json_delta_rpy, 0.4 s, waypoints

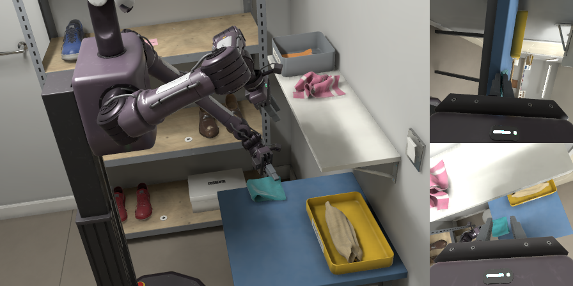R 511 -8 380, 47 0 -88, -22 -97 -11, 39. L 530 125 7, 26 -94 -23, 6 -22 97, 4. Base. Camera 240 -1318 1207, 4 82 -57, 99 -12 -9

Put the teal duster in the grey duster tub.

{"right": {"position": {"x": -0.2, "y": 0.5, "z": 0.1}}, "left": {"position": {"x": -17.7, "y": -2.0, "z": 56.5}, "rotation": {"roll": 25.9, "pitch": 0.1, "yaw": 0.2}, "grip": 0.00}, "base": {"forward": 0.1, "left": -0.1, "turn_left": 0.0}}
